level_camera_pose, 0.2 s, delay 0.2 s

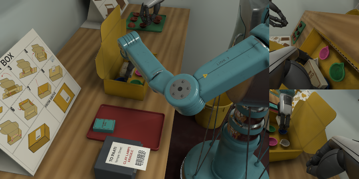R 61 526 1125, -16 98 -7, -90 -17 -40, 0, tips 14 39 124, 22 48 125, 4 49 125. L -22 627 874, -23 97 5, -22 0 -98, 56, tips 14 -9 124, 21 -81 125, 4 -80 125. Base. Camera 700, 0 64 77, 100 0 0
R515632531484598493410483460000t500500500i500500500m500500500 L495657468477597505478500402056t500500500i500500500m500500500 B500500500

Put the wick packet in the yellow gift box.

Rt500504499i501503500 L495664469477597505478500402042t501486499i500510499m500502500
